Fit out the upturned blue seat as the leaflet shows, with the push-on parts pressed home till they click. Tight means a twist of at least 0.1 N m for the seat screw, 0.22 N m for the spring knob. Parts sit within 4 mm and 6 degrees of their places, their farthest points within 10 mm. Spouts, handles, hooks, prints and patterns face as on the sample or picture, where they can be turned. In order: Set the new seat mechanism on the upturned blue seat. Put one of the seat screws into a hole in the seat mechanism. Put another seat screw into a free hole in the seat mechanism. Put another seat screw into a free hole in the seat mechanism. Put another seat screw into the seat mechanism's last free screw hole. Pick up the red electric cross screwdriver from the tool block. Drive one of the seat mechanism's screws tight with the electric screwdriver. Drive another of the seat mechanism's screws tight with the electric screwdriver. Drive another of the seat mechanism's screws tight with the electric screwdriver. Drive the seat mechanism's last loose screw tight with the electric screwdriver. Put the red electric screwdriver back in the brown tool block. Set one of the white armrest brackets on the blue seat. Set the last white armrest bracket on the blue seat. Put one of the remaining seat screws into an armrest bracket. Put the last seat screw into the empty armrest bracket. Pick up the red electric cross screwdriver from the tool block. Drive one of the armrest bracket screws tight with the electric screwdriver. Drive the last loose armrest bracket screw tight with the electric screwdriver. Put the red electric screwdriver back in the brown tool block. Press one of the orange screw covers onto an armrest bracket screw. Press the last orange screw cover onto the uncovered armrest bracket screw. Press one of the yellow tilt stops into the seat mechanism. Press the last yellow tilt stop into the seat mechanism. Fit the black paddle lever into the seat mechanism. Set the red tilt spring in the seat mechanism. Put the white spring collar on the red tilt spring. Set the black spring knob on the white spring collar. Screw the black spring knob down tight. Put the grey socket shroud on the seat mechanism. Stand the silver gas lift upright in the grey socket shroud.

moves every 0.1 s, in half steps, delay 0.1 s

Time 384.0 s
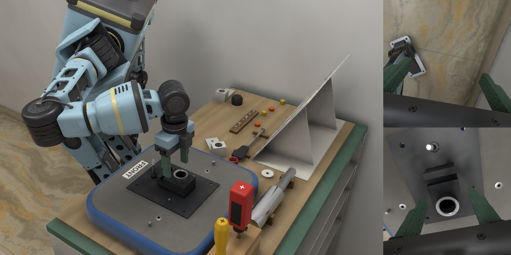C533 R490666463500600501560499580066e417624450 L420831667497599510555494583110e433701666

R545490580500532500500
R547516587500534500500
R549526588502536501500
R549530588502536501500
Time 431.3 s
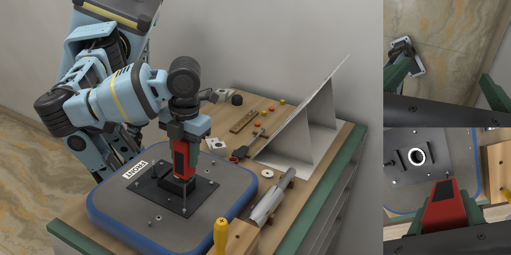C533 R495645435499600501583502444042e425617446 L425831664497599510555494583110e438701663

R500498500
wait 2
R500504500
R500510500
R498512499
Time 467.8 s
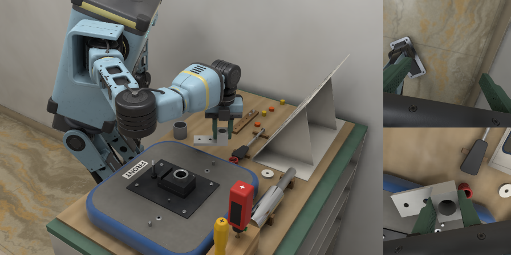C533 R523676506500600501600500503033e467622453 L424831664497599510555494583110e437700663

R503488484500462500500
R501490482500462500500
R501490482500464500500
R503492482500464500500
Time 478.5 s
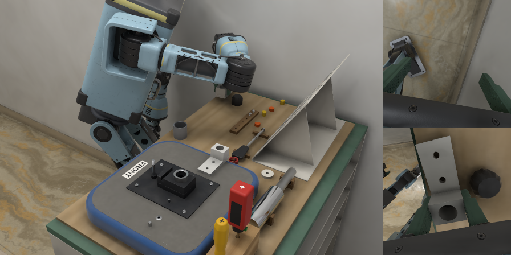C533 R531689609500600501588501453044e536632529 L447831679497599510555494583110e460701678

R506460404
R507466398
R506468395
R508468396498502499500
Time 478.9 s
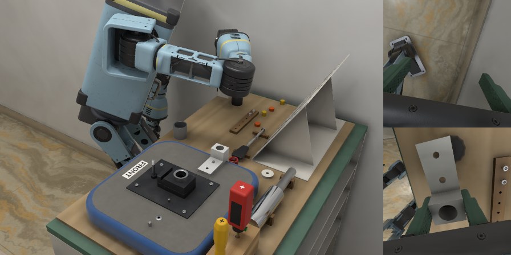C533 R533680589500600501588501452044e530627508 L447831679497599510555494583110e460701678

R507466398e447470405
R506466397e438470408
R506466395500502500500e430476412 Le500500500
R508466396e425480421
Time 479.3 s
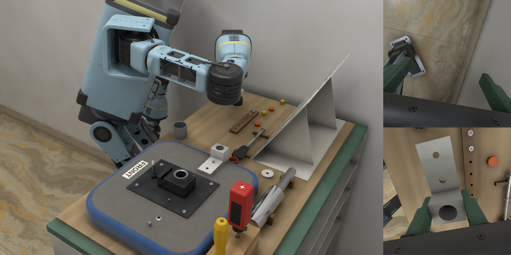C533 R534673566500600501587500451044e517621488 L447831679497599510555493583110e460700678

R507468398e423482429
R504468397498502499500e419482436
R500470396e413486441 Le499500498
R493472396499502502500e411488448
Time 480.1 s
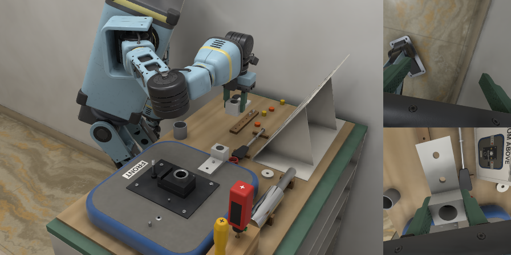C533 R532661521500600501586501449044e478617464 L447831679497599510555494583110e460701678

R459490400500502500500
R454496403500502500500
R447500405
R441502410
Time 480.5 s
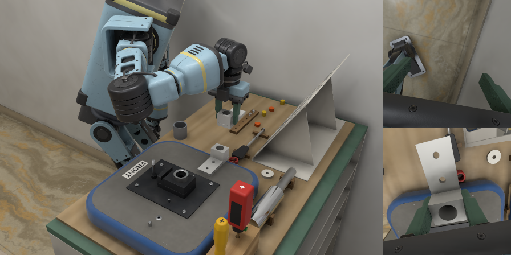C533 R525660502500600501586501448044e460616461 L447831679497599510555494583110e460701678

R436504412500502500500e399502510
R433508415
R431510417499502502500
R430510419
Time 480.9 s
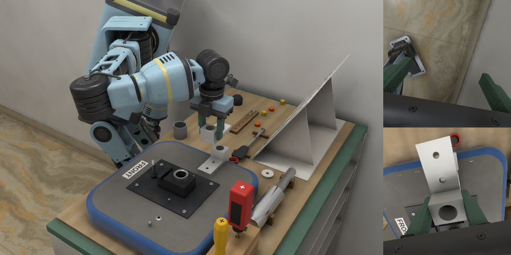C533 R510661481500600502585501447044e432616464 L447831679497599510555494583110e460701678

R430510419
R431510417498502499500e431504529
R431510417e439506530
R431510417500502500500e448504528
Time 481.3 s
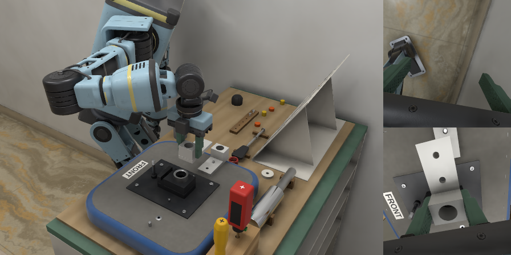C533 R495663463500600501584501446044e417616470 L447831679497599510555493583110e460701678

R430510419e457500525
R430508419499502502500e465500521
R430510419e471500519 Le500500500
R431512417e479500515
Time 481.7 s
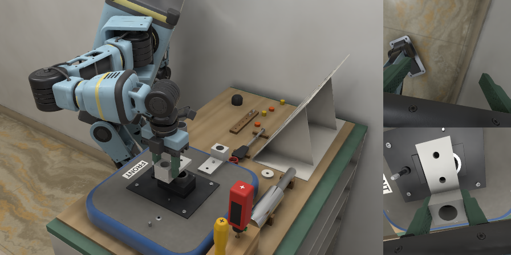C533 R482665447500600502584501445044e410616474 L447831679497599510555493583110e459700677

R434516420500502500500e486502511
R443532433e492506506 Le500500500
R457552450e495510503
R476554470e500510500 Le497498497
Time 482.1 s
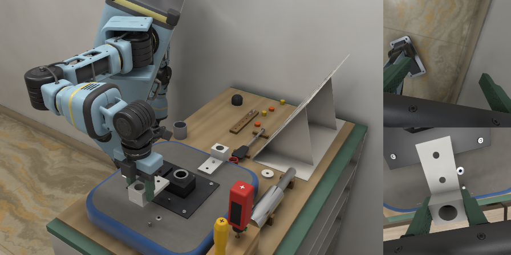C533 R467671429500600502583501444044e407618477 L447831679497599510555494583110e460700678

R491544487e502508499
R500524500
hold
R500500500
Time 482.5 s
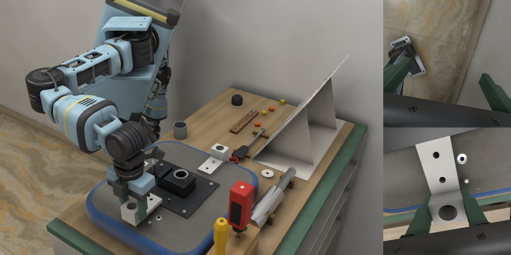C533 R465679427500600502583501444044e407619477 L447831679497599510555494583110e460701679

hold
R503498497
R510498486
R516500474
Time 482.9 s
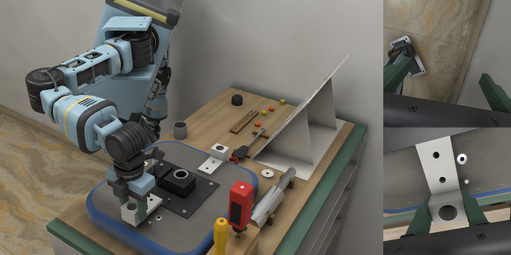C533 R465679426500600502583501444044e407619476 L447831679497599510555494583110e460701679

R521500465
R521500465498500499500
R516500475
R508500488
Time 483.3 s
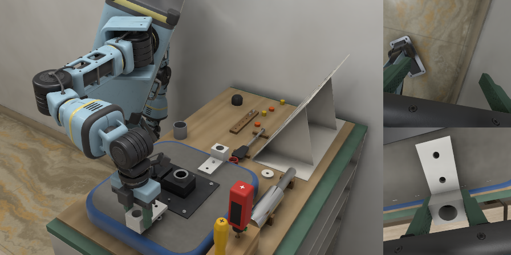C533 R470679419500600501583500444044e414618472 L447831679497599510555494583110e460701679

R502506494
R501512498
R500516500e500510500
R499516502
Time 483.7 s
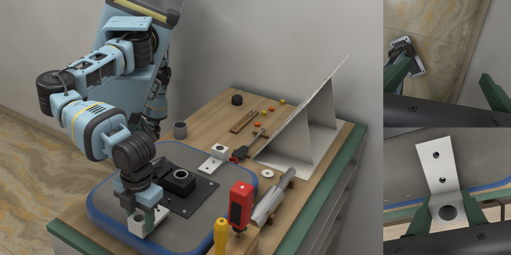C533 R470681418500600501583500444044e415619471 L447831679497599510555494583110e460701679

R499514502
R500512500
R500508500
hold
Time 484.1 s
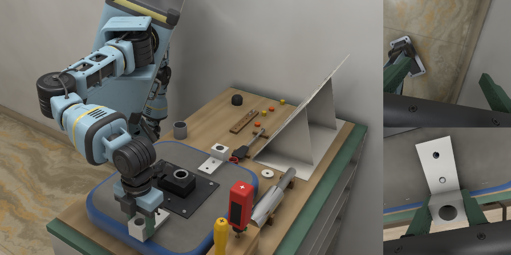C533 R470684418500600501583500444045e415620471 L447831679497599510555494583110e460701679

hold
R500500500500500500510
hold
hold
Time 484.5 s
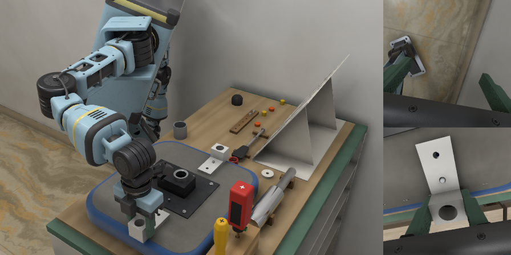C533 R470684418501600501583500444052e415620471 L447831679497599510555494583110e460701679

hold
R500490500
R500470500
R503444505
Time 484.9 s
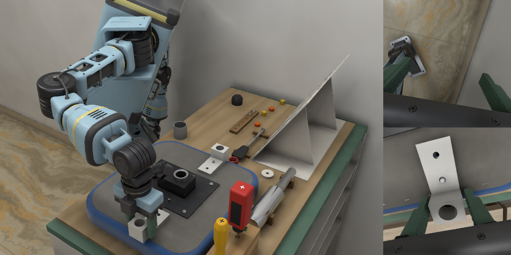C533 R470683418501600501583500444054e415619471 L447831679497599510555494583110e460701679

R507420511e498490501
R521416529e498492501 Le499500496
R540432554e500492500
R556458573499500502472e502494499
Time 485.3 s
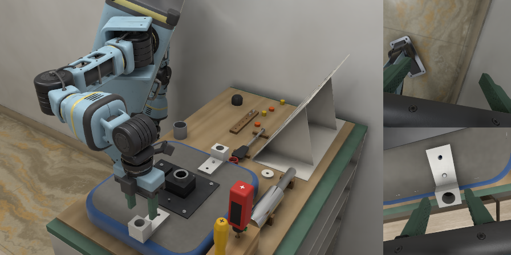C533 R473666422501600501583500444054e414617472 L447831679497599510555494583110e460701678

R563486583e507500496
R568504587e512502493
R568514587e517502491 Le497500495
R566514586501500498500e522500488
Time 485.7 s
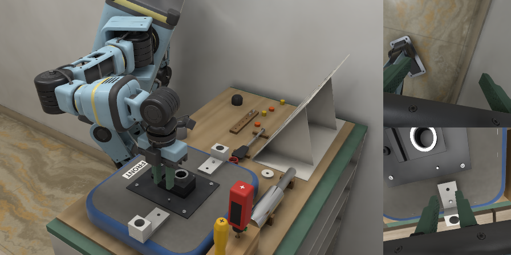C533 R485664438500600500583501444026e416617471 L447831679497599510555494583110e461701679

R566512586e532500484
R566514588e541502481
R567514589e548500479
R568514587e559500478
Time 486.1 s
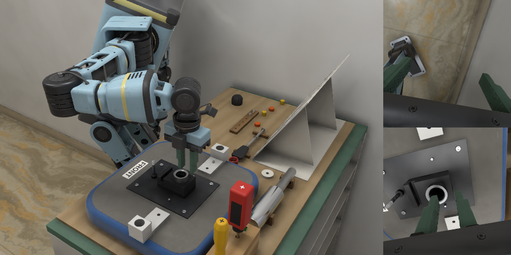C533 R499667457500600500583500444026e423617468 L447831679497599510555494583110e460701678

R567514589
R566512588
R563512590
R562514592501502498500
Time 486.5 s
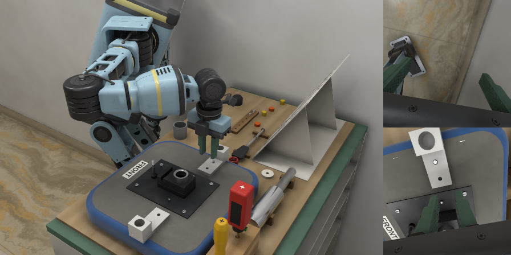C533 R513669476500600500583500444026e437617463 L447831679497599510555494583110e460701678

R561516591
R558518592
R553518595
R551518596
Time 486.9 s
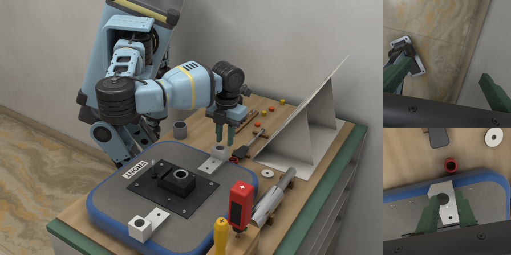C533 R527673499500600500583500444026e463618461 L447831679497599510555494583110e460701678

R548520598e604504516
R546520599 Le498500499
R543520600
R539524601
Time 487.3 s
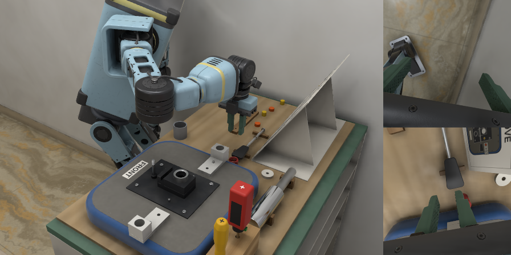C533 R536677518500600500583500444026e480619465 L447831679497599510555494583110e460700678

R536522603
R534524602e596512556
R534524604e591512560
R534524604e588512570
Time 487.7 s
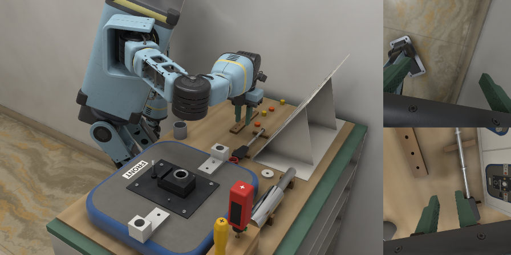C533 R544682540500600500583500444026e502623475 L447831679497599510555494583110e460701678

R532526603
R531524599
R530522596
R525518583502500499500
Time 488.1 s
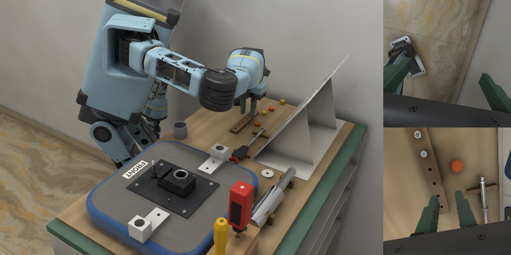C533 R550688562500600499583500444026e520626492 L447831679497599510555494583110e460701679

R518514560
R511508534
R504504514
hold
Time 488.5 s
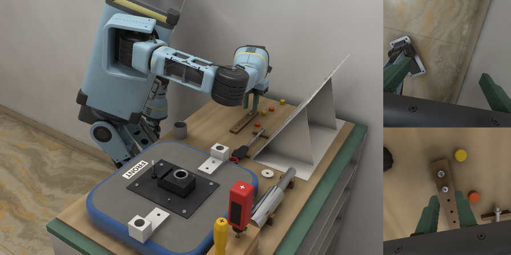C533 R555691576500600500583500444026e527629503 L447831679497599510555494583110e460701679

hold
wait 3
R498500499
hold
hold
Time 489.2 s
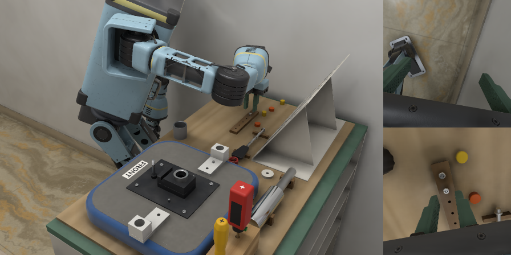C533 R554691576500600500583500444026e527629503 L447831679497599510555494583110e460701678

hold
R501512502
R503524505
R503528505
R503524503
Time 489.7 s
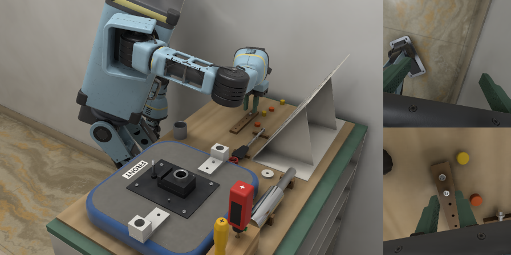C533 R555694576500600500583500444026e528631504 L447831679497599510555494583110e460701678

R502516501
R500508500
hold
hold
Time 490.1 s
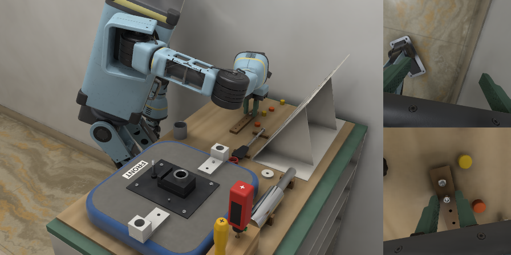C533 R555697577500600500583500444026e527633505 L447831679497599510555494583110e460701678

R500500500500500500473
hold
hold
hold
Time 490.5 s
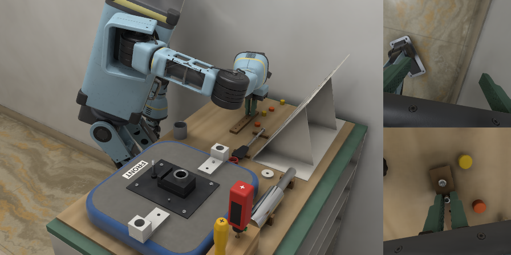C533 R555697577500600500583500444010e528633505 L447831679497599510555494583110e460701678

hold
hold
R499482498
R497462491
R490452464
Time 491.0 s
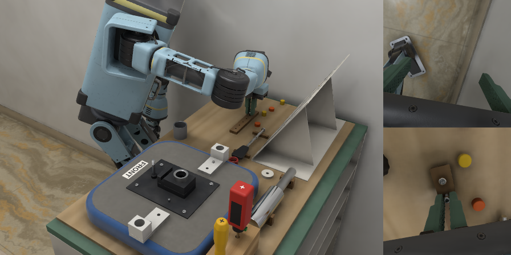C533 R555694576500600500583500444009e527632504 L447831679497599510555494583110e460701678

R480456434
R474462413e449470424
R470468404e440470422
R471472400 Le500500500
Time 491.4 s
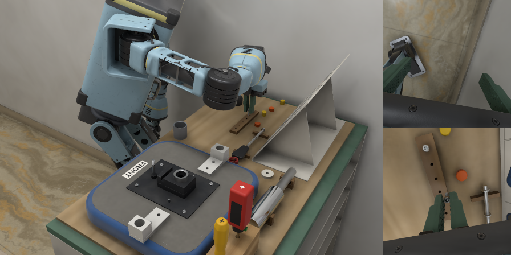C533 R550685559501600501583500444010e517625488 L447831679497599510555494583110e460701679

R470472399
R471470400
R470474399
R470472399498500501500
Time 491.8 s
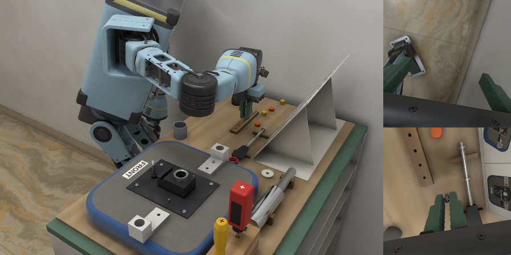C533 R544679537500600501583500444009e499621473 L447831679497599510555494583110e460701678

R470470399
R466474402
R463476401
R456478403
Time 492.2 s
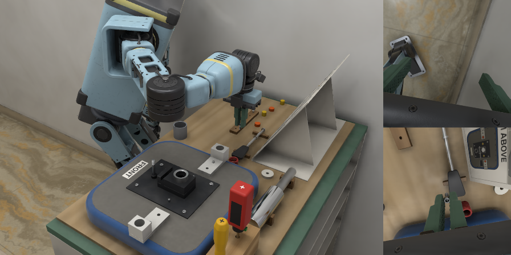C533 R537673516500600500583500444009e479619464 L447831679497599510555494583110e460701678

R451482406
R443486410
R438490413
R433492415
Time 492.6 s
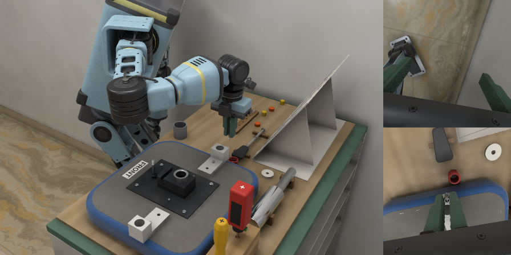C533 R525669496500600501583500444009e456617461 L447831679497599510555494583110e460701678

R433498417e400500508
R442520428e417504511
R454542445e436504512
R474548467
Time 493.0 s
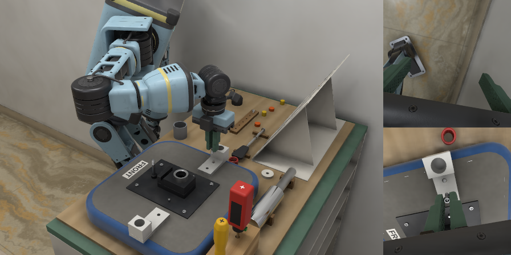C533 R514672482500600501583500444009e440617462 L447831679497599510555493583110e460701678

R489542486
R499524498
hold
hold
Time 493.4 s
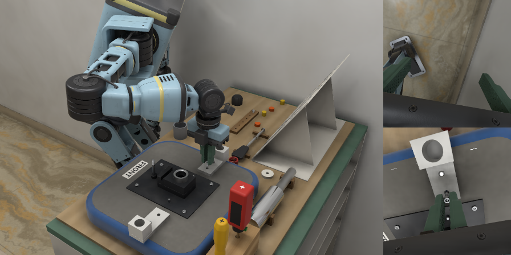C533 R511679479500600501583500444009e435617463 L447831679497599510555494583110e460701678

hold
R499502502496500501500
R499506502493500502500
R499510502
R500512500498500501500
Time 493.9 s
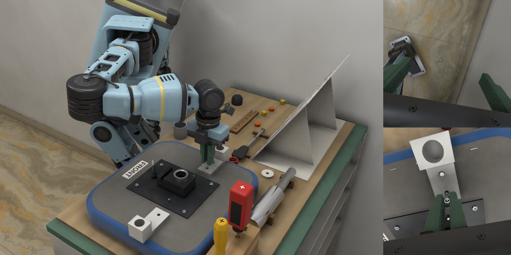C533 R511680479500600498583499444009e436617463 L447831679497599510555494583110e460701678

R500514500
R500514500
R500514500
R500514500
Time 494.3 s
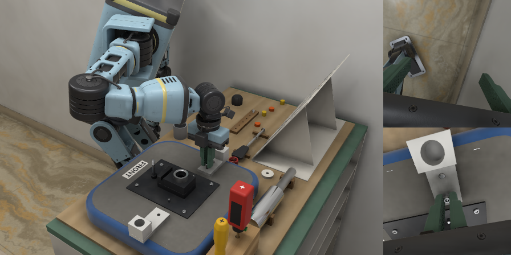C533 R511683479499600497583499444009e437617463 L447831679497599510555494583110e460701678

hold
hold
hold
R500502500500500500510
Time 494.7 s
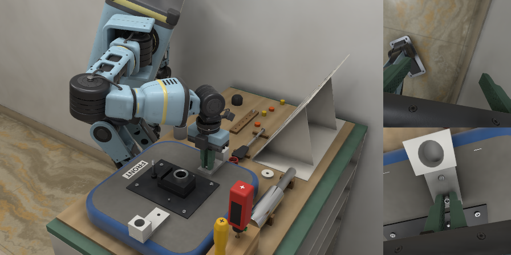C533 R511684479499600497583499444009e437617463 L447831679497599510555494583110e460701678

hold
hold
hold
R500496500
